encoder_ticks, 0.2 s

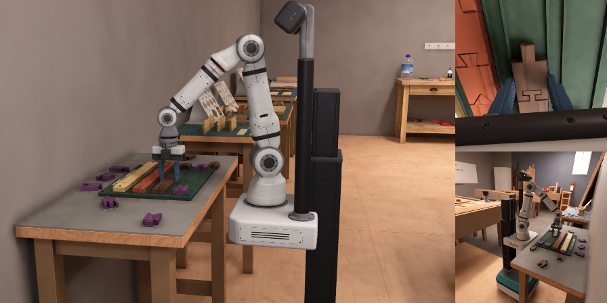R joints -16 4 131 0 45 105, 399 95 35, 0 0 -100, -100 -2 0, 43. Torso joints 388. Base. Camera -129 1768 505, 18 -96 -21, -98 -18 0
1869,2092,3542,2048,2558,3237,43,388,0,0,2048

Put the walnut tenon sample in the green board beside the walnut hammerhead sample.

1870,2092,3543,2048,2557,3237,54,388,0,0,2048
